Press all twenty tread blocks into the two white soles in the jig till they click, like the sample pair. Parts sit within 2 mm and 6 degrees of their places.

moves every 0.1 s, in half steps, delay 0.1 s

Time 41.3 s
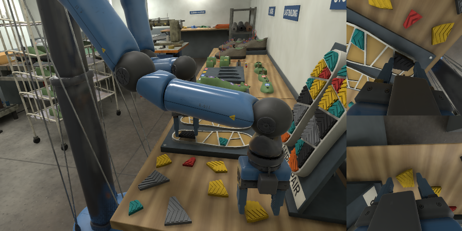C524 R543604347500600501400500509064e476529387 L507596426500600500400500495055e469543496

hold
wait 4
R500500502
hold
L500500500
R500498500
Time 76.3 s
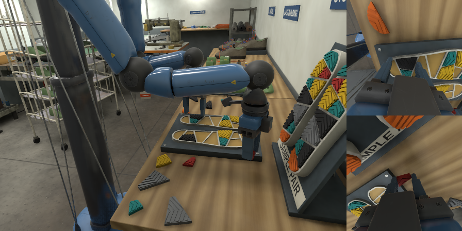C524 R552594396500600500441500419040e473536408 L517596473500600500589500455063e453547521

R505496618500494500500 L480498568500462500500
R507500620500496500500 L479500574500460500500
R507500618500496500500 L479500574500458500500
R507500612502494500500 L479504570502460500500
R506502604 L482508564502464500500
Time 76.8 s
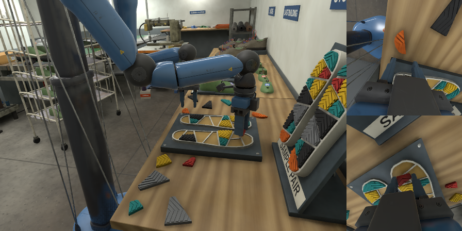C524 R553594426500600499445499417040e474535418 L512596491500600499599500489044e442546527

R504502588502496500500 L485514554500468500500
R503506570 L488522543500474500500
R503506550500498498500 L491526529502484500500
R503504530 L496524516502490500500
R501506512 L497520508
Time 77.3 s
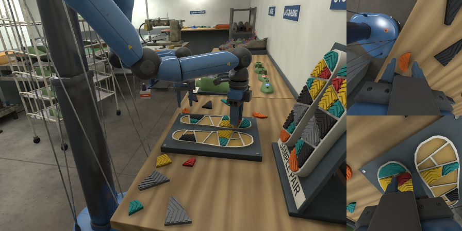C524 R555595446500600500447500415040e477533427 L508602504500600500599500514044e432544526

L498514504
R500502500 L500508500
hold
hold
L500500500
hold
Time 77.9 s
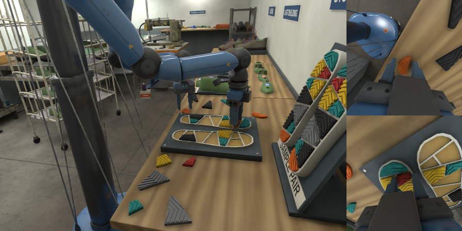C524 R555596447500600500447500415041e477532427 L508604504500600500599500514044e431544526

hold
hold
hold
hold
R500500498500500500490
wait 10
R498502500 L500504500
R498504500 L502510500
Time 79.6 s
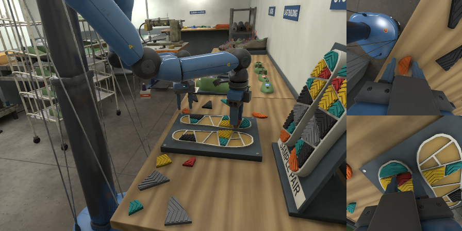C524 R555596447500600500447500415041e477532427 L508604504500600500599500514044e431544526

R498508500 L502512500
R500508500 L500510500500500500473
R500506500
R500504500500500500510 L498500500
R500504500500500500507
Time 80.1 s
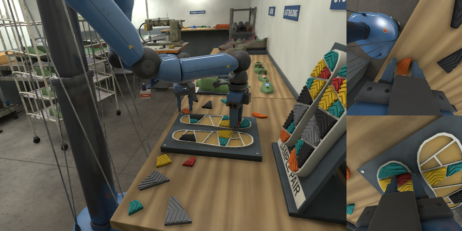C524 R554598447500600500447500415041e477533427 L508606504500600500599500514044e432544526

hold
R500502500
hold
hold
hold
R500494500
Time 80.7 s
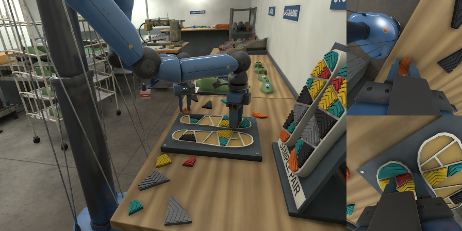C524 R554598447500600500447500415048e477532427 L508606504500600500599500514028e431544526

R500490500500500500468 L500498500
R500492500 L500492500
R500496502 L498486500
L498482500
R500498502 L500478500
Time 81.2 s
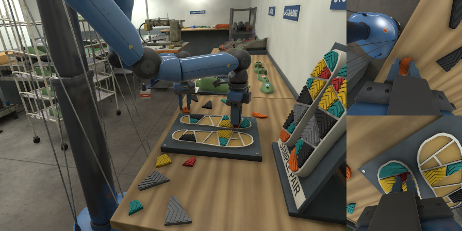C524 R555597447500600500447500415016e477532427 L508604504500600500599500514028e431544526

R502500502 L500476500
R502502502 L500478500
R500504500 L500482500
R500508500 L500486500
R496518498 L500490500
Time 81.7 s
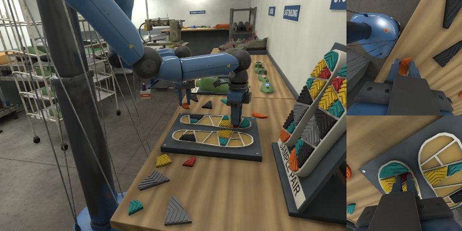C524 R555598447500600500447500415016e478532427 L508598504500600500599500514028e431544526

R494526497
R491538495
R489546495
hold
hold
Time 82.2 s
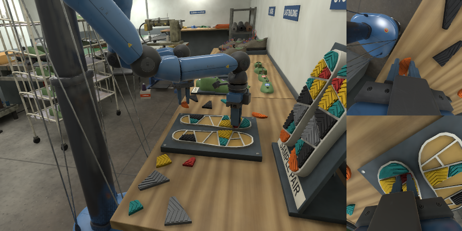C524 R555598447501600500447501415016e478532427 L507597504501600500599499514028e431543526

R492534497
R494522497
R498506498
R498492500
R500490500
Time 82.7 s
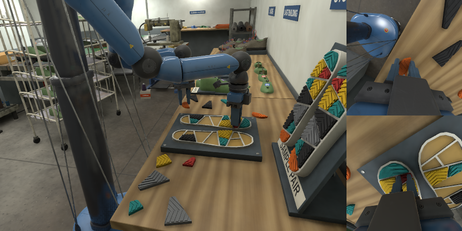C524 R555598447500600500447500415016e478532427 L508598504500600500599500514028e431544526

R500492500
hold
hold
R493496493500498500500 L499494494
R482494480500494500531 L498486484500504500500
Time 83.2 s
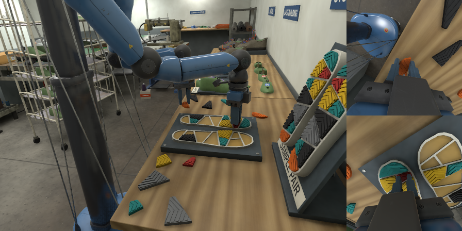C524 R554597446500600500448500415016e477533427 L508597504500600500599500514028e431544527

R455496450500482500500 L497484464500510500500
R428496422500472500500 L494484442500516500500
R410496404500466500500 L491490431500518500500
R402498395500462500500 L491496425498520500500
R399502393500462502500 L491500423498522500500
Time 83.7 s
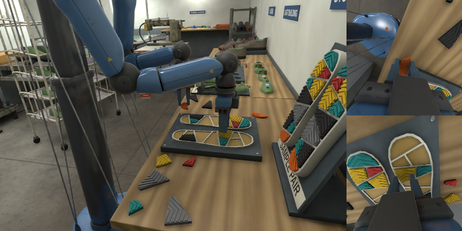C524 R538595428501600500468501405039e461541420 L507594490500600500600500501028e437545530

R399502393498462502500 L491500423500522500500
R401502393498460500500 L491500425500520502500
R401502393498460500500 L493500424498520502500
R399500391498462502500 L493500422498522500500
R399500391498462502500 L491500423498522500500
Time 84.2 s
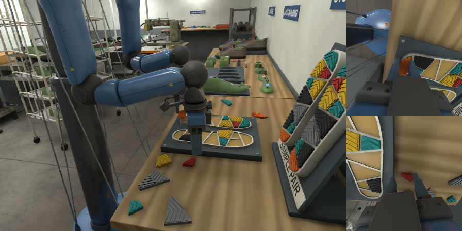C524 R507595396500600501509501400047e430547415 L504594467500600500598500478028e451547525

R399502393498460500500 L491500425498520500500
R401502393498460500500 L493498426500520500500
R406504398498464502500 L493500428500520500500
R411508406498466502500 L494502432498518500500
R424516419498470502500 L494504442498516500500
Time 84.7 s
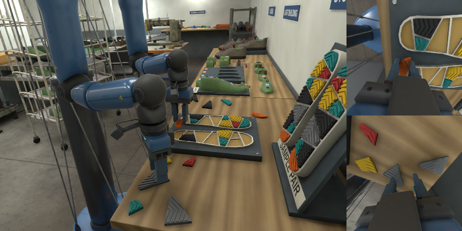C524 R481596368501600501543501410047e422547421 L502594446500600500592500460028e460547513

R439524433498476502500 L496504454500514500500
R459526454498484502500 L497504470500508500500
R475524472498490500500 L498506482498504500500
R487520485 L497506492
R493514495
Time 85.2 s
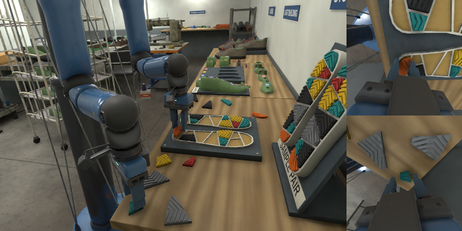C524 R471602357501600501555500417047e424547421 L501596438500600500588500453028e462546508

R500508498 L500500500
R500504500
hold
L500500500
hold
hold
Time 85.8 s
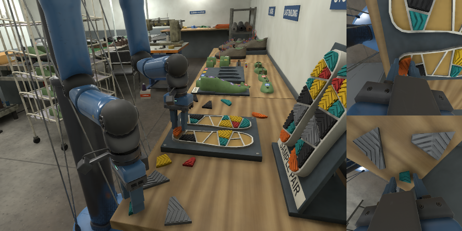C524 R471604356500600500555500417047e424547422 L501596438500600499588500453029e462546508

R500504500 L500504502500502500500
R500508502500498500500 L500506502
R500510502 L502506502
R500508500500500500477 L502508500
L500508500
R500500498 L498506500
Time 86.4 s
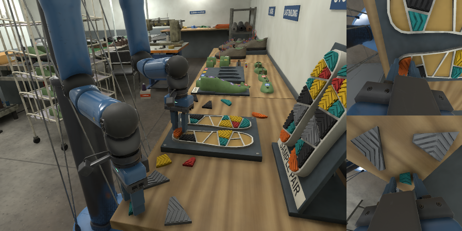C524 R471606357500600500556500417047e424547422 L501598438500600500588500453029e462546508

L498506500
R500500500 L500508500
L500514502
L499520506
L499530508
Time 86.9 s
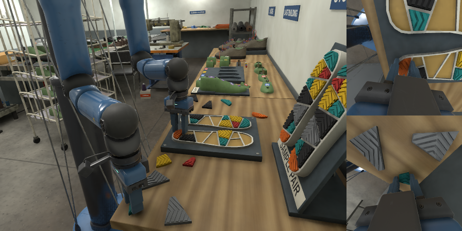C524 R471606357500600500556500417030e424547421 L501600438500600499588499453029e462546509

R502500500500500500493 L499534508
R504498500500500502504 L499536508
R504494498 L499534508504500502500
R504484498 L499526506
R504474498 L498516504
